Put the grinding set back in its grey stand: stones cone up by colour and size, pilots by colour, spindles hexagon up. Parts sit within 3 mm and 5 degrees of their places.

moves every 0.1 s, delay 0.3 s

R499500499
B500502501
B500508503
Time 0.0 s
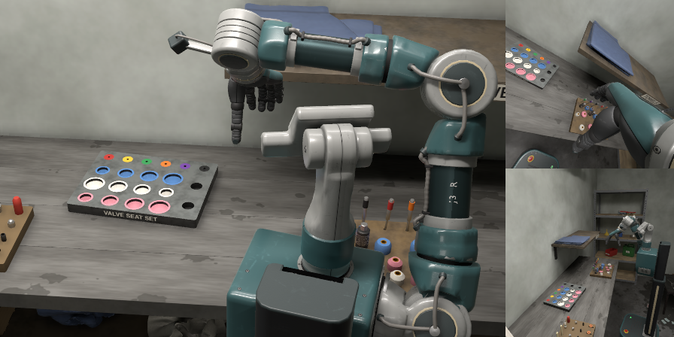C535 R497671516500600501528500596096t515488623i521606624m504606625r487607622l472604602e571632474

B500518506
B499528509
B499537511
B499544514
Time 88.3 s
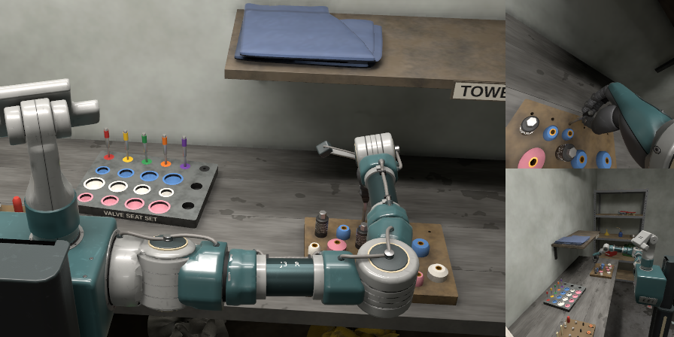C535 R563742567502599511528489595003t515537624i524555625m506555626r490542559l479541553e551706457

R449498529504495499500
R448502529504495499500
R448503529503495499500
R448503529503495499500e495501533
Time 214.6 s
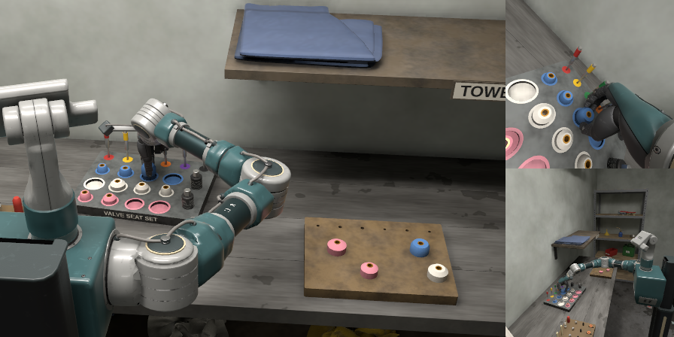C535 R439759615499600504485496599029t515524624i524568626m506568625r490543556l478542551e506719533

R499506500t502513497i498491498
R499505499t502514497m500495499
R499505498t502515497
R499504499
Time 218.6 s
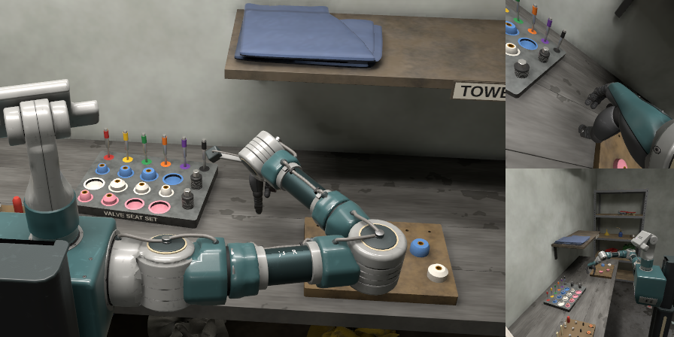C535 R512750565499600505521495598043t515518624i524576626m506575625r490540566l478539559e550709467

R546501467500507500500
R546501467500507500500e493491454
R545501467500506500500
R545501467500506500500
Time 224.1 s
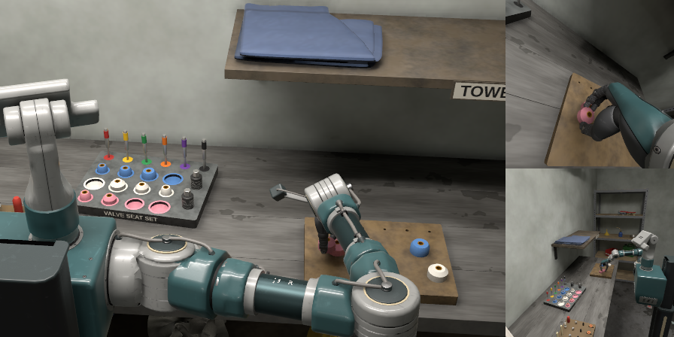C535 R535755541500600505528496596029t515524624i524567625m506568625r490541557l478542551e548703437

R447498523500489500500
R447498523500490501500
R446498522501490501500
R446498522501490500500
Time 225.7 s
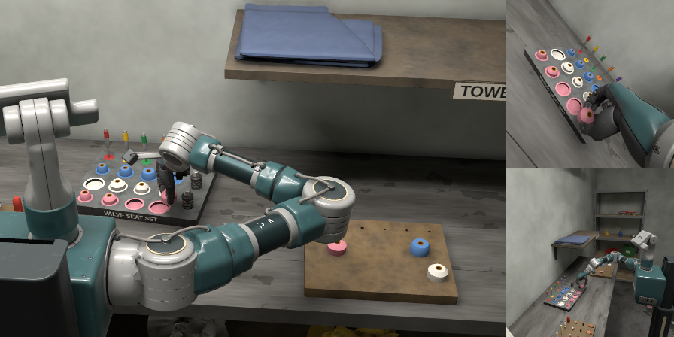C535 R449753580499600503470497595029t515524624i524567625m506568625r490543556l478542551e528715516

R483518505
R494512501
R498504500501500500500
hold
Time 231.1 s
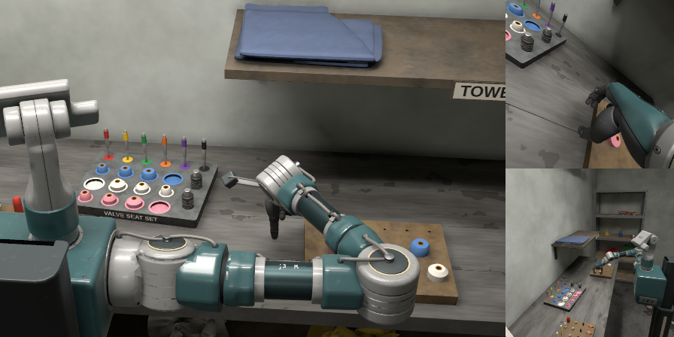C535 R518754551499600505518496598048t515516624i523578626m507578625r490540566l479539560e550705450

R539499495500508500500
R528499496500505500500
R514500498
R504500499500501499500
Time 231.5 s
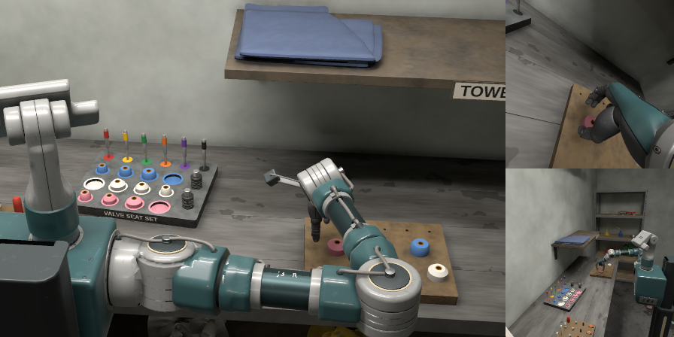C535 R542753548500600505534496594048t515516624i523578626m507578625r490540566l479539560e549704440

hold
hold
hold
hold
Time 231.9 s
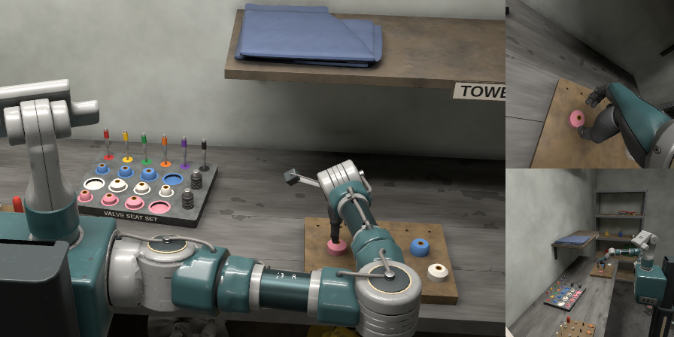C535 R548753547500600504537496593048t515516624i523578626m507578625r490540566l479539560e548704440

R498499499
hold
hold
R499499500
hold
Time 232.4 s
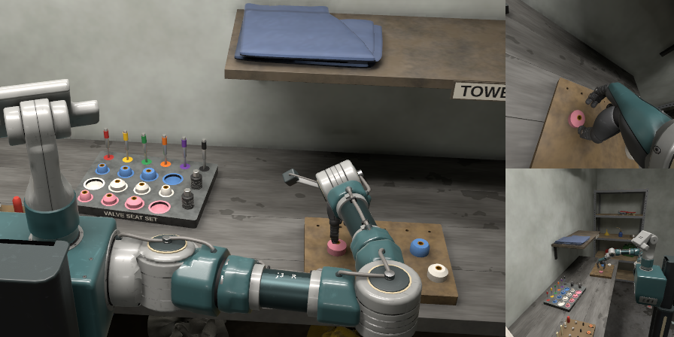C535 R548753547500600504537496593048t515516624i523578626m507578625r490540566l479539560e548704440

hold
R499506499
R499513499
R499518499
R499518500
R499517499
R499513499
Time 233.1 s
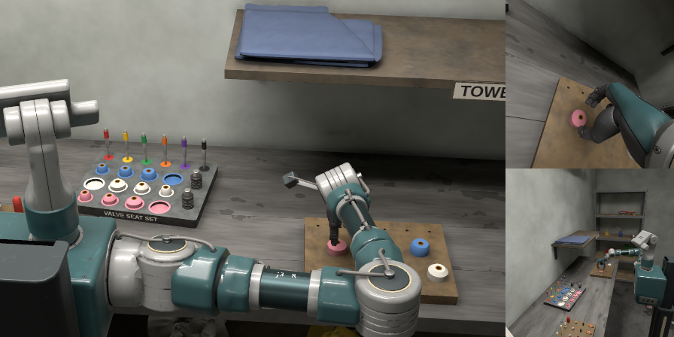C535 R548756547500600504537496593048t515516624i523578626m507578625r490540566l479539560e549703440

R498508499
hold
hold
R499499499
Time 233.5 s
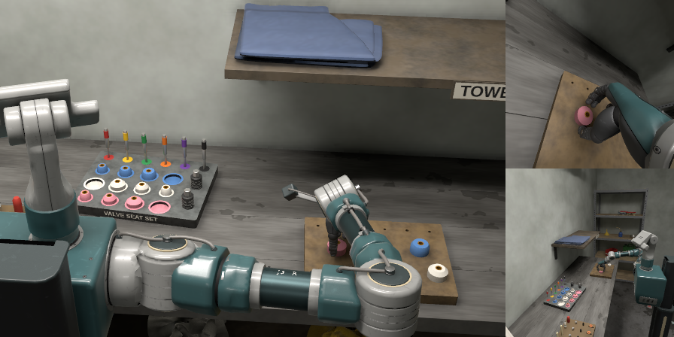C535 R548763547500600504537496593048t515516624i523578626m507578625r490540566l479539560e549703441

hold
hold
R500499499
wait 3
Rt500505500i500494500m499495500
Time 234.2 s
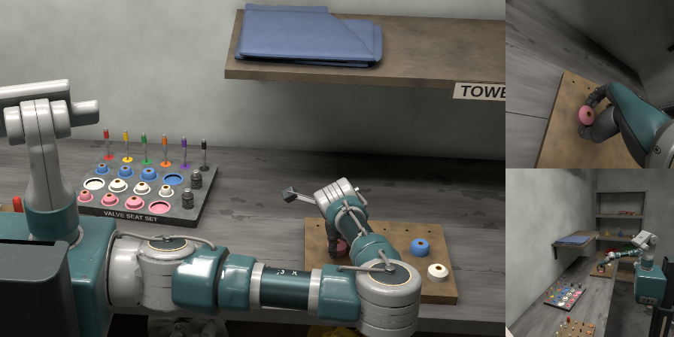C535 R548763547500600504537496593048t515516624i523578626m507578625r490540566l479539560e549703441

hold
Rt500505500i500494500m500495500
Rt500504500i500495500m500495500
Rt500499500i500498500m500499500
Rt500505499i500497499m500499499r500500499l500500499
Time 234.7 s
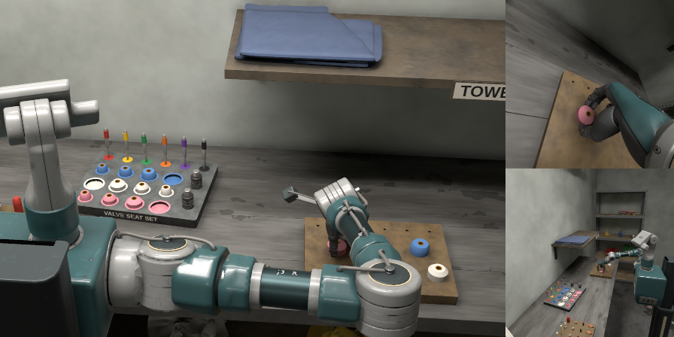C535 R548763547500600504537496593039t515520625i523573626m506574625r490540566l479539560e549703441

Rt501510498i500495499m500497499r500500497l501500498
Rt501514497i500494498m500495498l501500497
Rr500500497
Rt501513497i499492498m500494498r500500497l501500497
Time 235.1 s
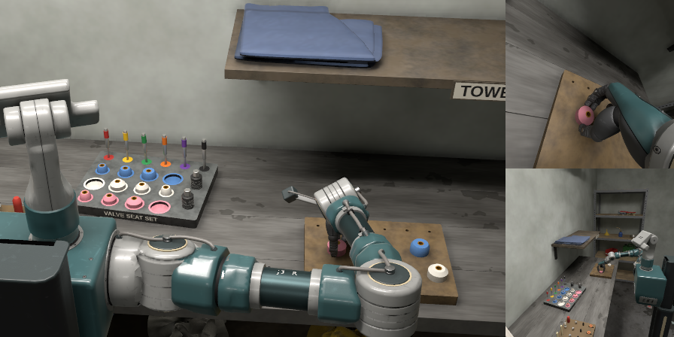C535 R548763547500600504537496593036t515521624i524572626m506572625r490540565l479539559e549703441

Rm500494499r500500497
Rr500500497l501501498
Rt501513498r500500497l500500498
R497493500
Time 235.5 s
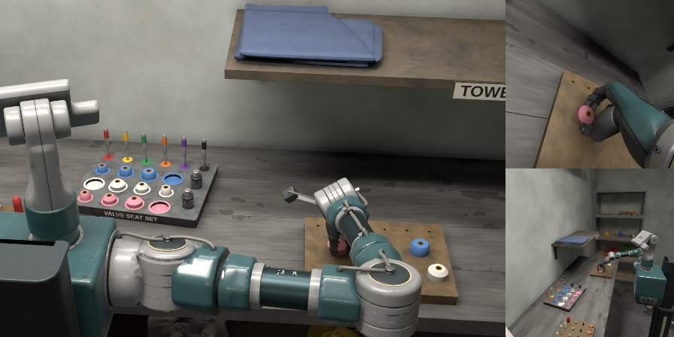C535 R548763547500600504537496593034t515522624i524572625m506571624r490540561l479539556e549703441

R493483500500499500500r499501498l500500498
R480478501500496500500t501512498m500495499
R464480502500492500500
R450487503500489500500r500501499l500501499
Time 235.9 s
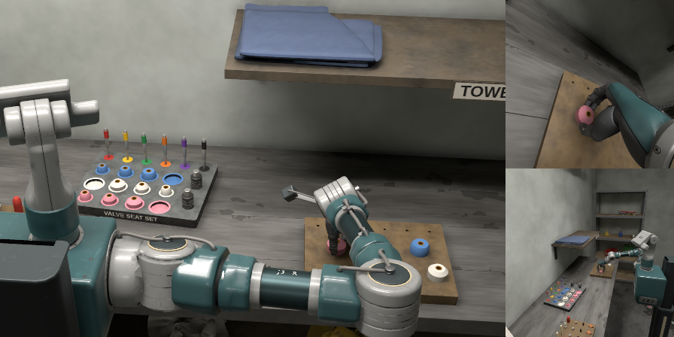C535 R547761548500600504536496593034t515522624i524571625m506571625r490540558l479539553e549703441

R443493503500489500500t502514497m500495498
R442498503500489500500t502515497i499491499m500494498r500501499l500501499
R441499505500488500500r500501499l500501499
R442500506500487500500
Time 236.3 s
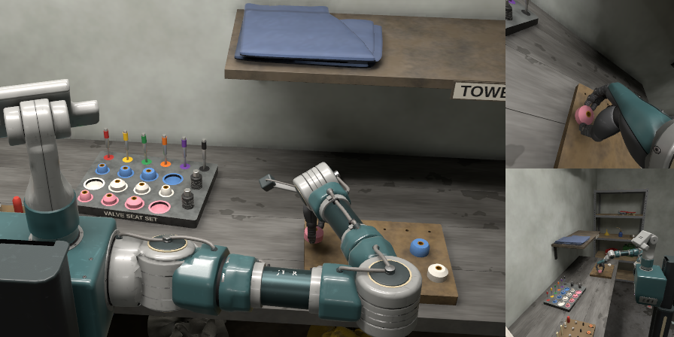C535 R529755549500600504524496597034t515522624i524571625m506571625r490541557l479540552e549704444

R442500508500488500500t502514497i498492498r500502499l500501500
R443499511500488500500
R442499515500488501500t501512497i499493498m500496498
R444499518500487501500e494508552
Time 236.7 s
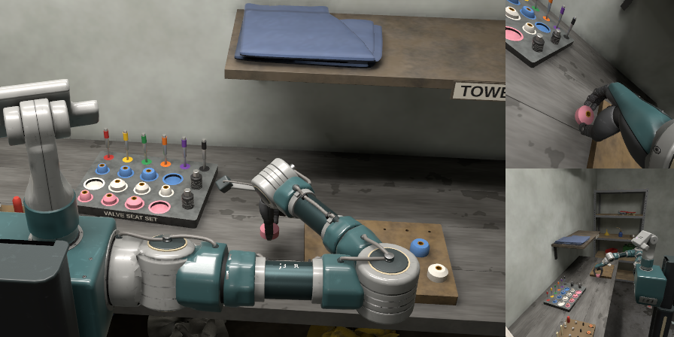C535 R506755552500600504507496600034t516522624i524571626m507570625r490542556l478541551e551707456

R445499520500487500500
R447499522500488500500t501516497i499491499m499494499
R447500525500488500500t502517496i498490498
R448500527501488500500t502518496m500493498
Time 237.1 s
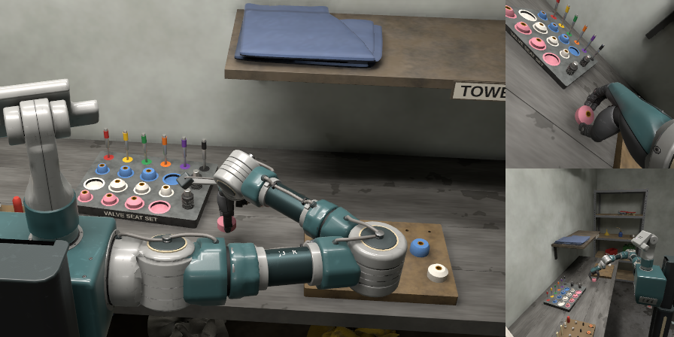C535 R483755559499600504489496599034t516522624i524571625m507570624r490543556l478542551e549711478

R449499528501488500500t502516497
R453501528500488501500
R458504530500489501500t501515497i499491498m500494498e473504539
R468509528501492500500m500495499
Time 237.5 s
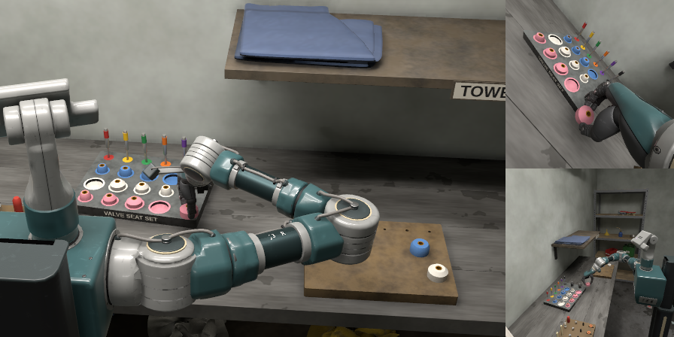C535 R465755569499600503474497597034t516522624i523571626m506570625r490543556l478542551e542714495

R482512523501495500500t501514497i499492498
R494511515
R499505507t501513497
hold
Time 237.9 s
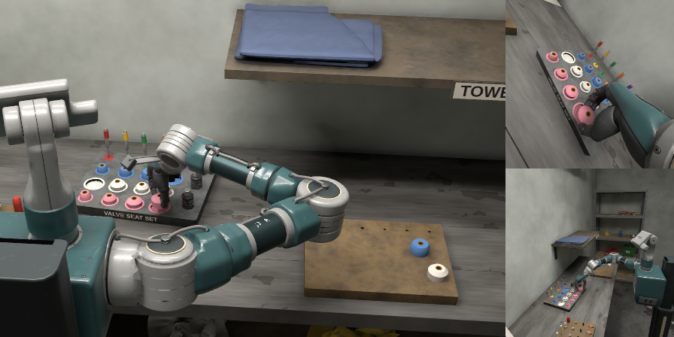C535 R449757581499600503461497592034t516522624i524571626m506570625r490543556l478542551e531716512

hold
R499502499
R499505500t501515497
R499506500
R499505499
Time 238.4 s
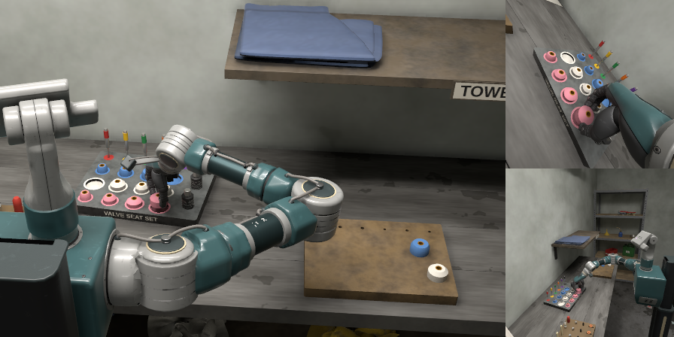C535 R449760584498600503461496592034t516521624i524571625m506570625r490543556l478542551e529718515

R499505499
R499505499
R499503499
hold
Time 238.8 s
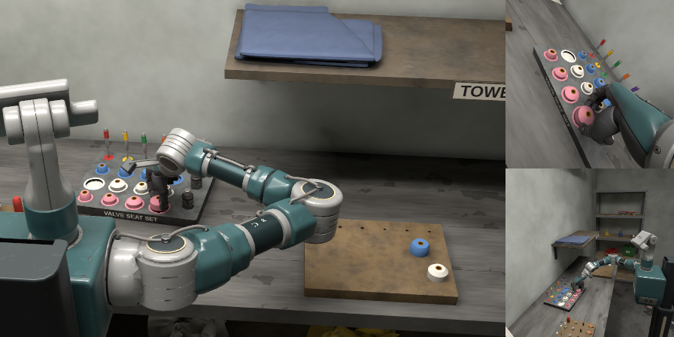C535 R449762584498600503461496592034t516522624i524571625m506570625r490543556l478542551e529719515

hold
R500500499t500511498i499494499m500496499
Rt500504500i500498500m500499500
Rt500499500i500501500m500501500
Rt500499500i500501500m500501500
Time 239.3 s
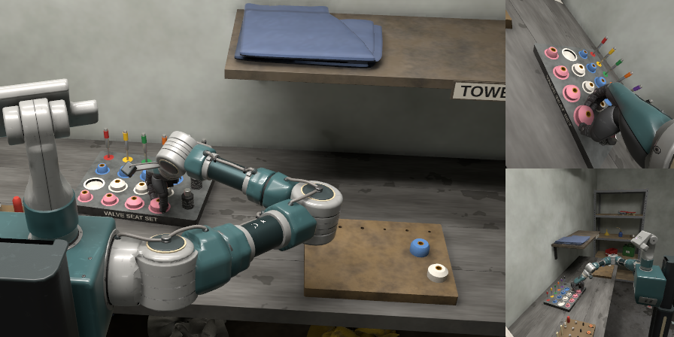C535 R449763584498600503461496592034t516522624i524571625m506570625r490543556l478542551e529720514

Rt500498500i500502500m500502500
Rt500498500i500502500m500503500
Rt500496500i500505500m500506500r500499501l500499501
Rr500499502l500500503
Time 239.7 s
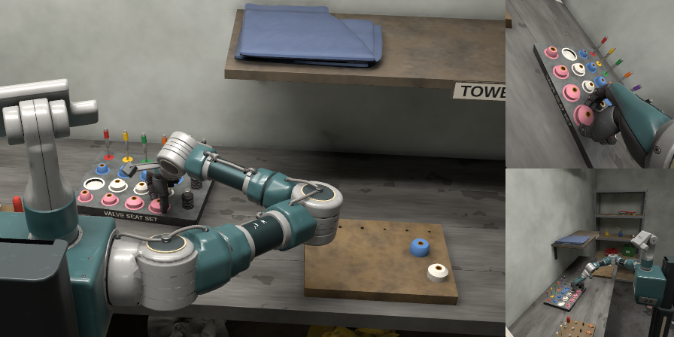C535 R449764584498600503461496592038t516519625i524573626m506572625r490543556l478542551e529720514

Rr500498506l500499503
Rr500499504l501498506
Rr500499507
Rr500499505l500500503
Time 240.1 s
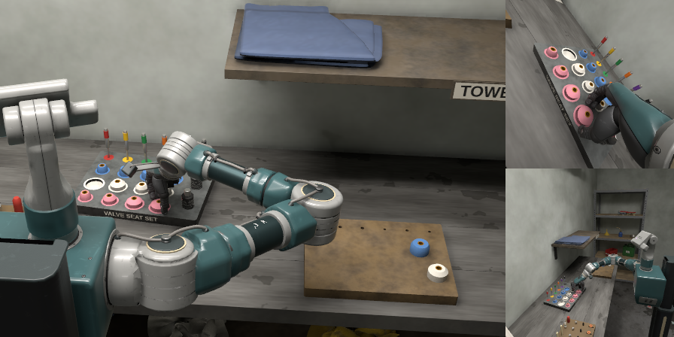C535 R449764584498600503461496592047t515516625i524578626m507578625r490542558l478541553e529720514

Rr500499503l500500502
Rr500500502
hold
R499498499l501500501
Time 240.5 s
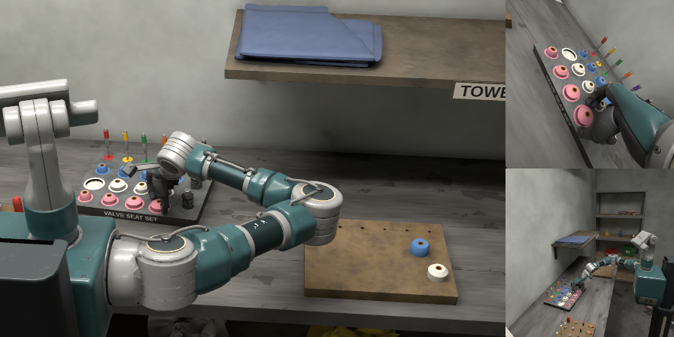C535 R449764584498600503461496592048t515515625i524578626m507578625r490540565l478539559e529720514

R500488499
R502477498
R511467496500502499500
R522464493500504499500
R537473490500506500500e522483474
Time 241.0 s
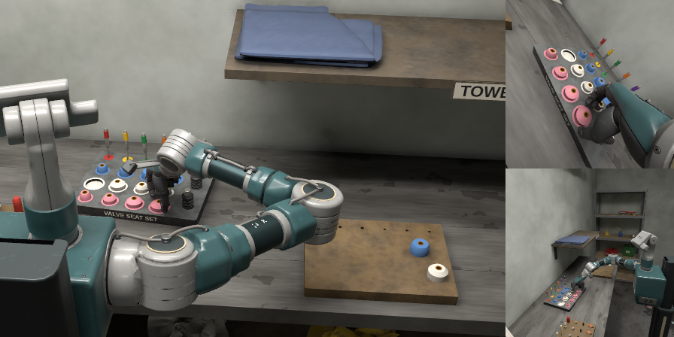C535 R449761584498600503461496592048t515515625i524578626m507578625r490541566l479539560e529719514

R547485487500508500500
R553495486500509500500
R552499486500509500500
R553502486500510500500
